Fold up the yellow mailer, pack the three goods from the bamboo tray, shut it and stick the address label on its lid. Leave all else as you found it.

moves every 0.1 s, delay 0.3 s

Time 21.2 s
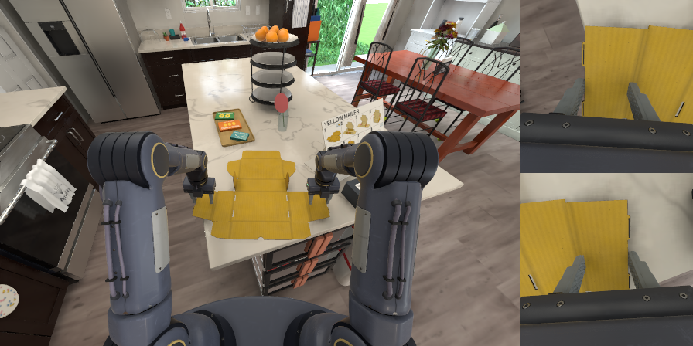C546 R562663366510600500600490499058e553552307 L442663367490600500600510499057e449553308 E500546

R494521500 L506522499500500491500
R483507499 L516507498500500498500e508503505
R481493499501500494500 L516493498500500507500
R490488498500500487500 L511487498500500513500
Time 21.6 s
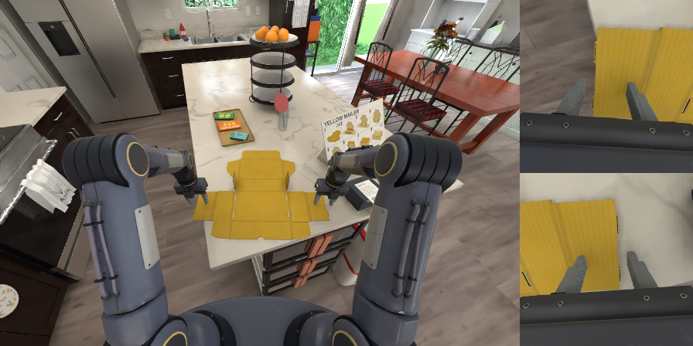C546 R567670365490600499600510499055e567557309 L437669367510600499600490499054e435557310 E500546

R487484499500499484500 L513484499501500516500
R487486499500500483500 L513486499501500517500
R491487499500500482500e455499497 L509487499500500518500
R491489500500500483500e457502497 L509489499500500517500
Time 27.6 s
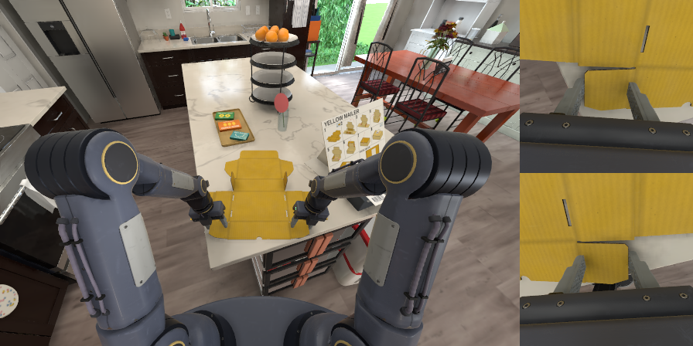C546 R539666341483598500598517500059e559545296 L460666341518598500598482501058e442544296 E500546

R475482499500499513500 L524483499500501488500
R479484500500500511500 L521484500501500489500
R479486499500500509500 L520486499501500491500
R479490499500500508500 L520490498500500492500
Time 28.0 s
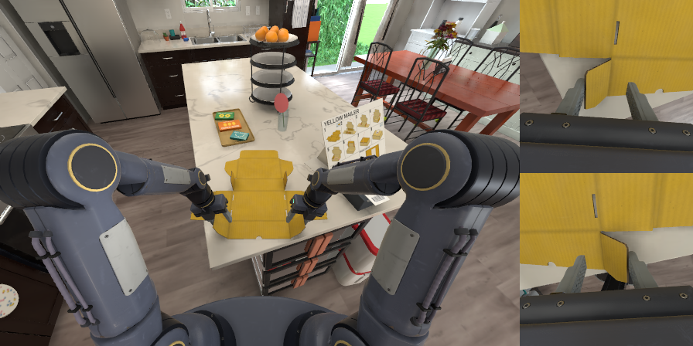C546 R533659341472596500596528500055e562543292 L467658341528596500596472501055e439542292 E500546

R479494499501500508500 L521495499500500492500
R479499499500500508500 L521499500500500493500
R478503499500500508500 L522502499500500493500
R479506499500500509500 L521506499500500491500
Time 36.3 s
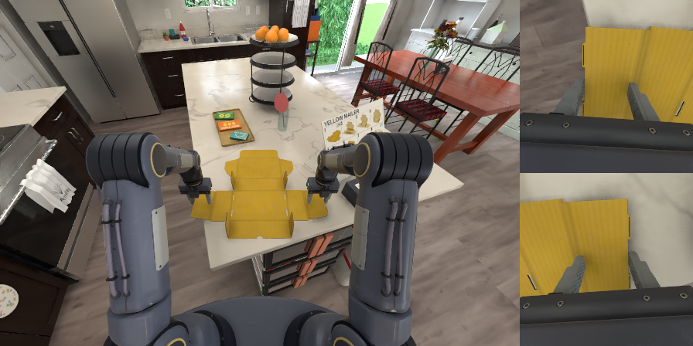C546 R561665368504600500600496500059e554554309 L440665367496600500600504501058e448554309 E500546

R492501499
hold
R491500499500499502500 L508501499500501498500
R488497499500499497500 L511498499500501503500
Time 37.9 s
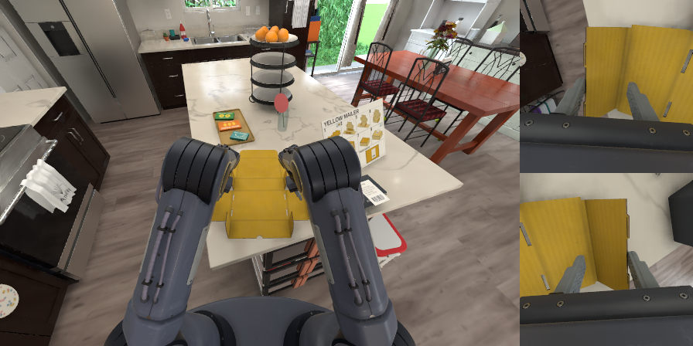C546 R551657368542591500591458500057e527556306 L449657368458591500591542501057e475556306 E500546

R488475479503500510500 L512474515498500491500
R475485470505500511500 L524484525498499490500
R470496466505499511500 L529496531497499488500
R467500463506499512500 L531501535497500487500
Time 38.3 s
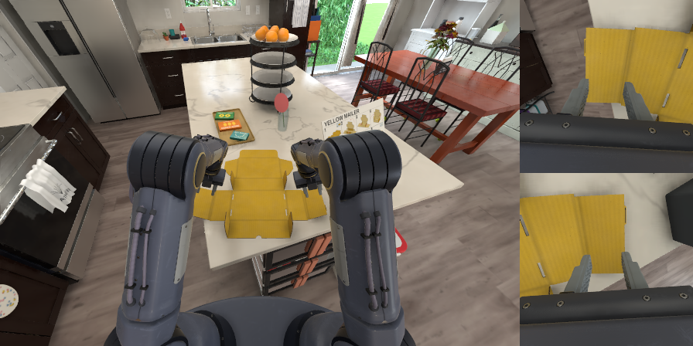C546 R552648364528596503596472500040e538546298 L448648371472596499596528500040e465551304 E500546

R467500462506499513500 L532501535497500487500
R468500462506499513500 L532500534497499488500
R470500465505499511500 L530500532498499489500
R481500478503499507500 L519501519499500492500
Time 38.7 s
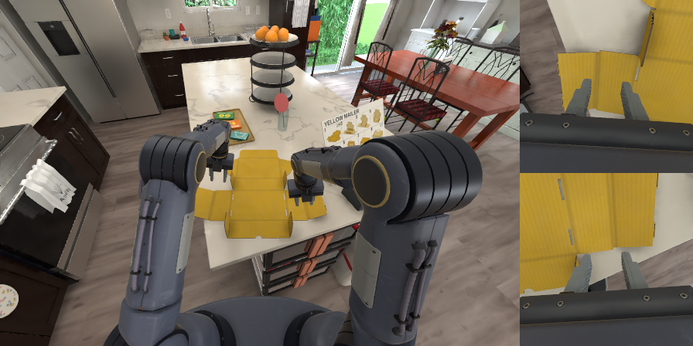C546 R540647351513599511599487500040e542540287 L460647383487599495599513500040e463558312 E500546

R492500491
hold
R500499499 L499499499
hold
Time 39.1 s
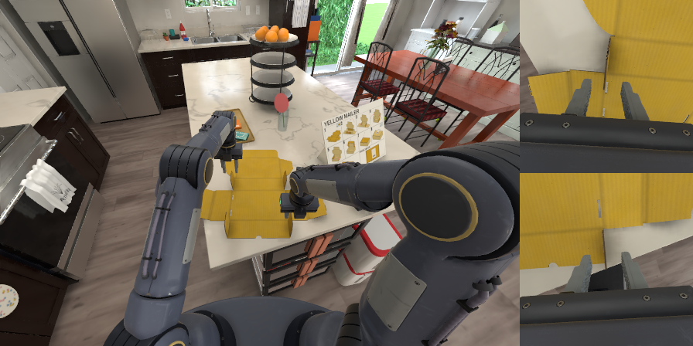C546 R530648339500599517600500501040e548535276 L470647394500600491600500500040e462571322 E500546

hold
L500500499
hold
R499506499503500500500 L500506499499500500500
R498517500509501500500 L499517501496500500500
R498525501513501500500 L499525501493500500500
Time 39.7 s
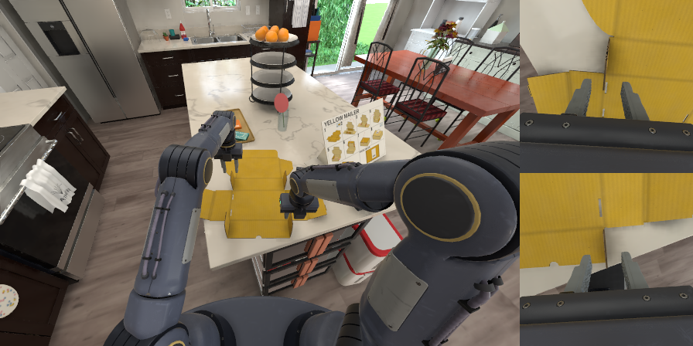C546 R530648339500599517600500501040e549535276 L470647394500600492600500500040e462572323 E500546

R498528500515500500500 L500528500493500500500
R498528499515500500500 L501528499493500500500
R498527498515500500500 L501527499493500500500
R500521498512500500500 L501522499494500500500
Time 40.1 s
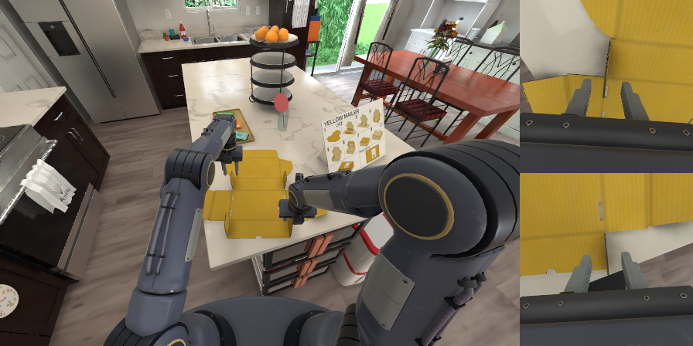C546 R529656340500595530600500500040e540537278 L469655395500599485600500500040e462582328 E500546

R500509499 L500511499
hold
hold
hold
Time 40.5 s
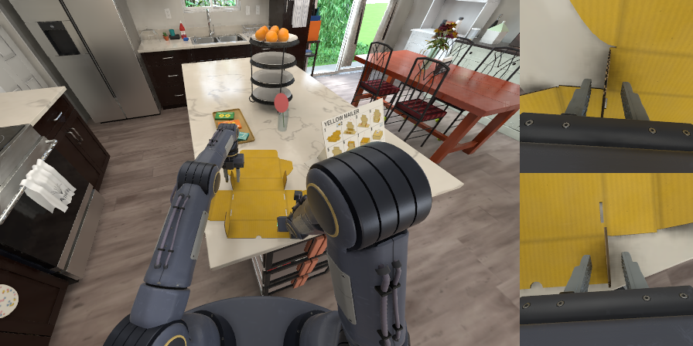C546 R529665340500589546600500500040e526541281 L470664395500597476600500500040e462593332 E500546

hold
hold
R500499499 L499499498
hold
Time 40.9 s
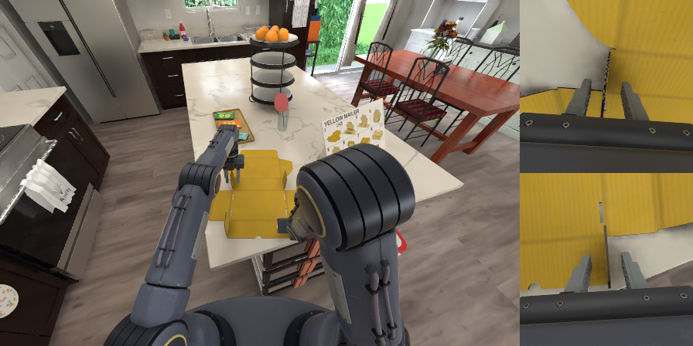C546 R529666340500588547600500500040e524542281 L470665395500597476600500500040e462593332 E500546

hold
hold
R500499499500500500460 L500499499500500500460
hold
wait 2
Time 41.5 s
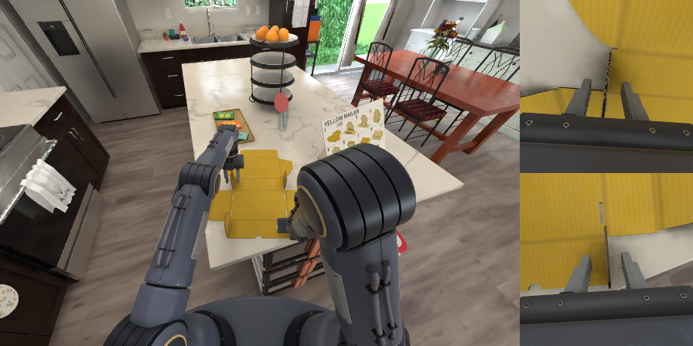C546 R529666340500588547600500500040e524542281 L470665395500597476600500500040e462593332 E500546

hold
hold
L500499498
hold
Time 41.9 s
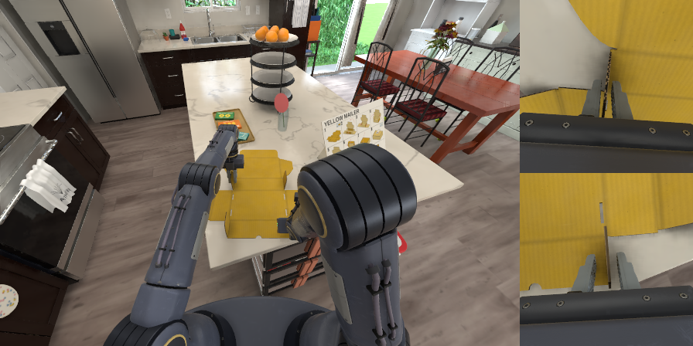C546 R529665340500588547600500500014e525541281 L470665395500597476600500500003e462593332 E500546

R500499500497500500500 L500499498503500500500
R500497501490500500500 L500497497508500500500
R500496503482500500500 L500496496513500500500e507456482
R501494506476500500500e547501523 L501495495518500500500
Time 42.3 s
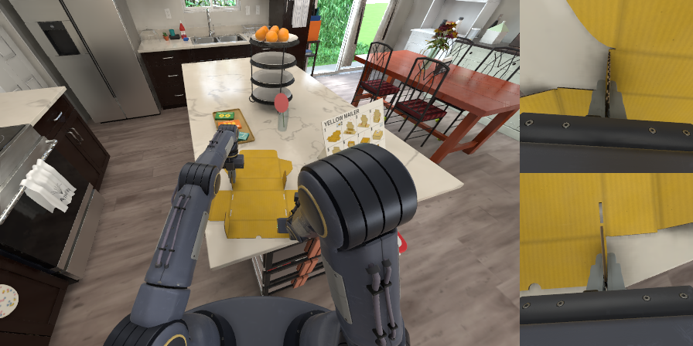C546 R529665340500589546600500500003e525541281 L470665395500597476600500500002e462593332 E500546

R501493508472501500500e537510530 L501495493522500500500
R500494509470501500500 L500495492524501500500
R500494509469501501500 L500495491525501500500
R499496510469501501500 L500496490526501500500
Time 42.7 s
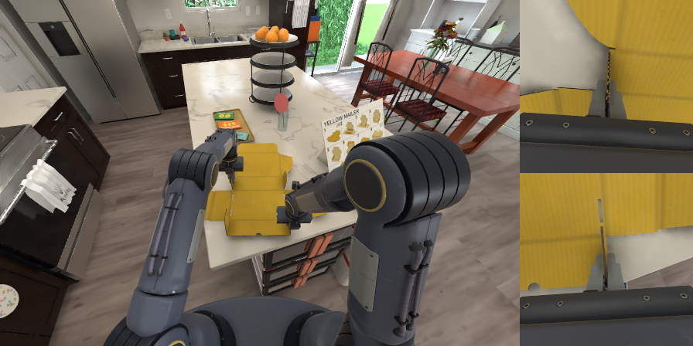C546 R529663342501599514600499501003e543541290 L470663394500600502600500501002e464570322 E500546

R499497510470501501500 L501497489525501500500
R499499510470501500500 L501498489525501500500
R499500510471501500500 L501499489523501500500
R499502509475501500500 L501500490520501500500
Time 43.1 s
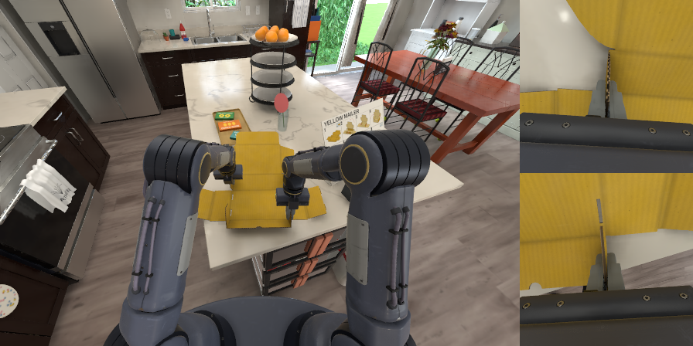C546 R529660346500597475600500501003e546549303 L469661391500594535600500501002e465558311 E500546

R499502505484501500500 L501501491516501500500
R499502499498501500500 L502501493511501500500
R499502494513500500500 L502501496503501500500
R499502490525500500500 L502501500494501500500
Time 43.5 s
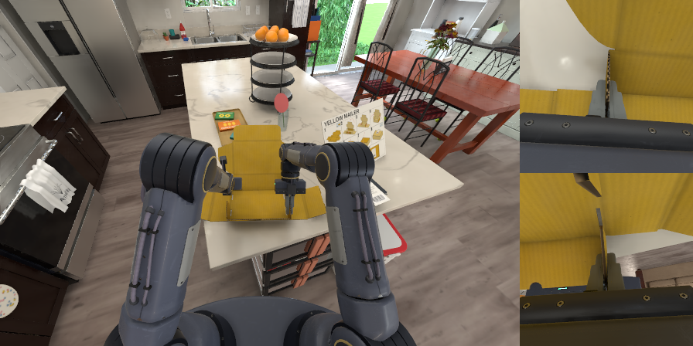C546 R529660350500579439600500500003e543568320 L469661387500576565600500501002e470552303 E500546

R499503488531501500500 L502502503486501500500
R499504488532501500500 L502502505482500500500
R498504490525500500500 L502502504483500500500
R498502495513500500500 L502501502
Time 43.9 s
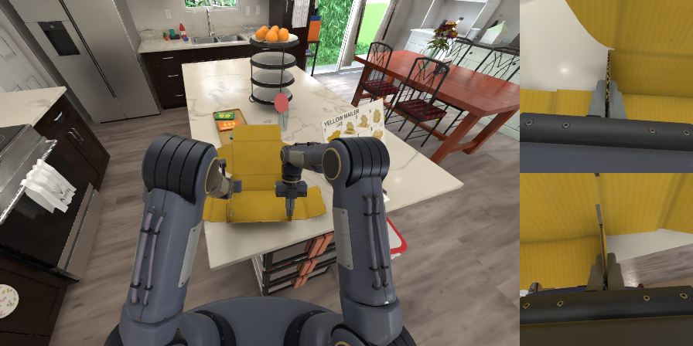C546 R529660348500591458600500500003e544561315 L469661387500576565600499500002e471552303 E500546

L502501500497501500500
hold
hold
R500499499500500500500
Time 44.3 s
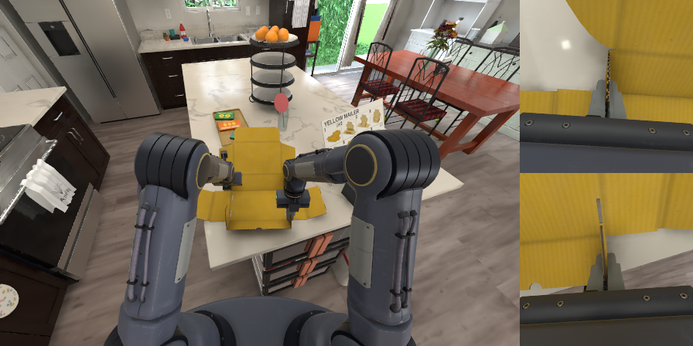C546 R529661345500599485600500501003e546547300 L469661389500587550600500501002e467553305 E500546

hold
hold
hold
R500500499501500500523
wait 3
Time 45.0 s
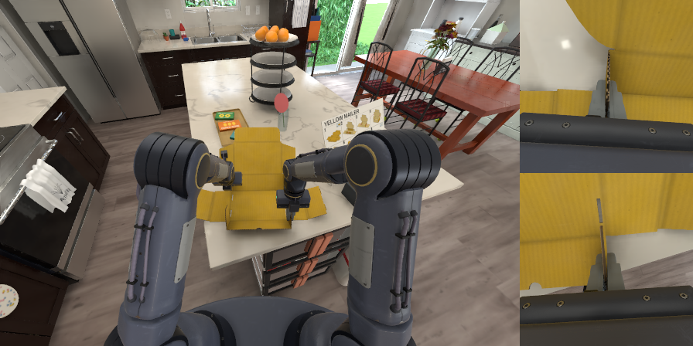C546 R529661344500599485600500501003e547547300 L469661388500587550600500500002e467553305 E500546

hold
hold
R500500500504501500500 L501501500499500500500
R500503501515501500500 L501501501494500500500
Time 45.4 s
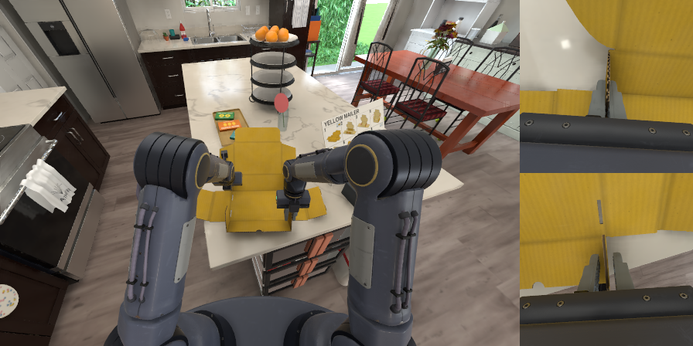C546 R529661344500599486600500501026e546547300 L470661388500587550600500500002e467553305 E500546

R500505501526501500500 L501502502490500500500
R499505500531500500500 L500502503488500500500
R499503500531500500500 L500502504489500500500
R499502499531500501500 L500502504489501500500
